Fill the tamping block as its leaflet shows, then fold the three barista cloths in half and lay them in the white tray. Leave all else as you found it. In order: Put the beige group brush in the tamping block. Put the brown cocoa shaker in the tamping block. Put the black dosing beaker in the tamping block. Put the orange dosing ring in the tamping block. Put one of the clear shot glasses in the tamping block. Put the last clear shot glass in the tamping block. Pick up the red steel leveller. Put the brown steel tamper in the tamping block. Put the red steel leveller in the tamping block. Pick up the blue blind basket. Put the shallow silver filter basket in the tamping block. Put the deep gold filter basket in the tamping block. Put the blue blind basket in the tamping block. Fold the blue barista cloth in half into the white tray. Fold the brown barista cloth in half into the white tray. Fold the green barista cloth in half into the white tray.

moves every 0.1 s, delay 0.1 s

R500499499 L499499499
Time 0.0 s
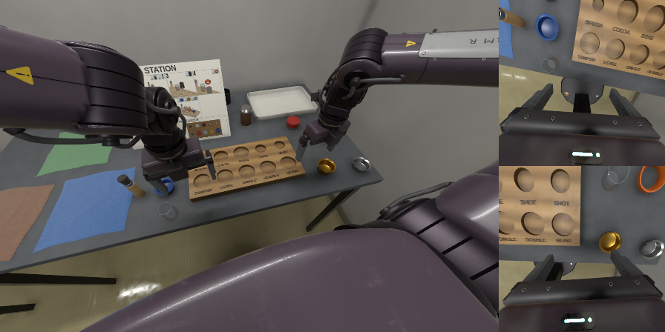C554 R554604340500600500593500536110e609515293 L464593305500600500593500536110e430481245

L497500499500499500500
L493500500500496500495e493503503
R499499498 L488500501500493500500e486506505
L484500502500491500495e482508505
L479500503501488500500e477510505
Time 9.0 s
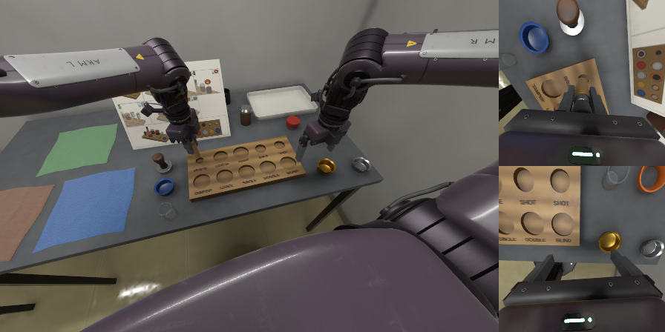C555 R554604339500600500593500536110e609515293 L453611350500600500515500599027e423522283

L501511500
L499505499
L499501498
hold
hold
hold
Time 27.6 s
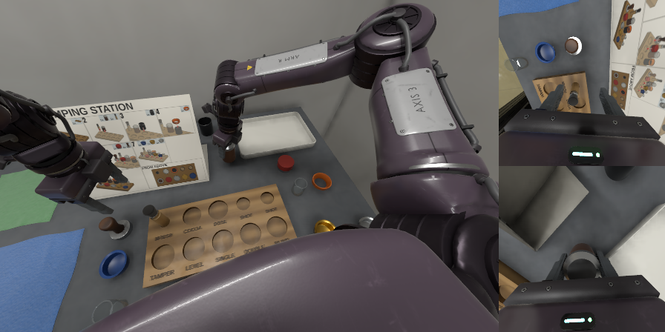C555 R480617356485598509548500588054e558525328 L421591295500600500499500600069e386509230

R501470477e505485494 L488502493
R500479466e504486494 L485503492
R498490457 L483503492
R495498454 L481503491
R492499455 L480504490
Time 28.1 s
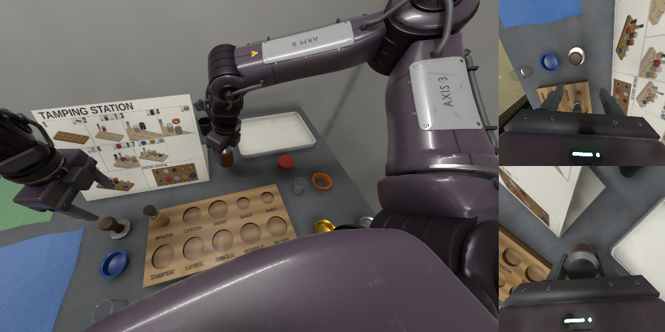C554 R479609337485598509548500587054e560519326 L412593291500600500499500600069e382513224

R487500456500498500500 L479505490
R482500457500495500500e476495499 L478504490
R478499459499494500500e472495498 L479504490e497506489
R476499461499495500500e469498498 L481504490e498503490
R475500461500495500500e466499497 L483503492e499502491
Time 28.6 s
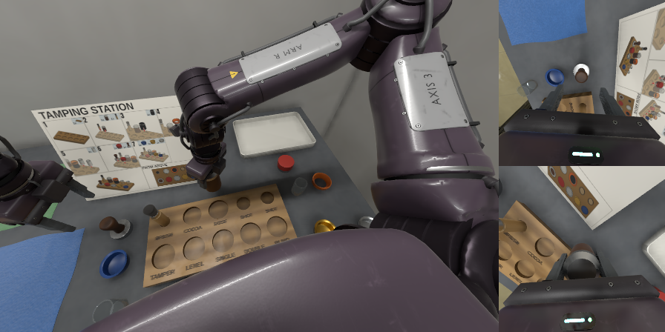C554 R468609315485599507542500591054e548517326 L400596286500600500499500600069e380519216

R475499462500494501500e466499494 L484502493e500501493
R478500466499494501500e469500494 L487502493e501502494
R481503472499496500500 L490502494e500501496
R488510481500497500500 L492501495e500501497
R494516490 L493500496e500501497
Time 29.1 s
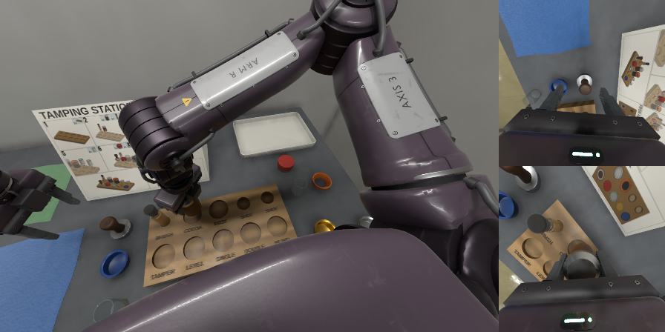C554 R456612298484599506533500594054e532518323 L392597283500600500499500600069e380520211

R499516496 L495500498e501499500
R501511499500500501500 L498500499
R502505500 L500500499
hold
hold
